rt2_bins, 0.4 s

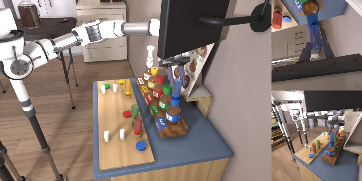R 853 -50 235, 12 -64 -75, 98 18 1, 32. Base. Camera 674 -652 606, 3 83 -56, 100 -3 1

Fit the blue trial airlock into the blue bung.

0 126 127 142 125 127 128 143 128 128 128
